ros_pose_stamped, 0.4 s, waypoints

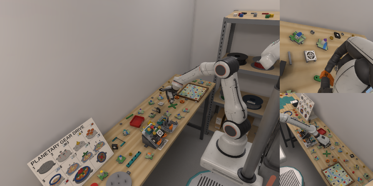R 620 -221 80, -1 1 -100, 74 -68 -1, 4, tips 25 48 154, 26 83 157, 9 64 89, -14 60 80, -31 59 73. Base. Camera 3 916 1004, 54 -65 -54, -80 -60 -8
pose: {position: {x: 0.6195, y: -0.2205, z: 0.0804}, orientation: {x: -0.916, y: -0.402, z: 0.002, w: 0.004}}
gripper: {position: 0.0041}
thumb: {thumb_x: 0.0245, thumb_y: 0.0480, thumb_z: 0.1542}
index: {index_x: 0.0256, index_y: 0.0830, index_z: 0.1567}
middle: {middle_x: 0.0089, middle_y: 0.0637, middle_z: 0.0894}
ring: {ring_x: -0.0141, ring_y: 0.0604, ring_z: 0.0800}
little: {little_x: -0.0309, little_y: 0.0592, little_z: 0.0727}
base: {forward: 0.0000, left: 0.0000, turn_left: 0.000}

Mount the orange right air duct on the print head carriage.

pose: {position: {x: 0.5755, y: -0.1786, z: 0.0904}, orientation: {x: -0.979, y: -0.205, z: 0.005, w: 0.002}}
gripper: {position: 0.0000}
thumb: {thumb_x: 0.0252, thumb_y: 0.0537, thumb_z: 0.1523}
index: {index_x: 0.0266, index_y: 0.0773, index_z: 0.1543}
middle: {middle_x: 0.0090, middle_y: 0.0638, middle_z: 0.0894}
ring: {ring_x: -0.0147, ring_y: 0.0601, ring_z: 0.0804}
little: {little_x: -0.0299, little_y: 0.0584, little_z: 0.0741}
base: {forward: 0.0000, left: 0.0003, turn_left: 0.000}
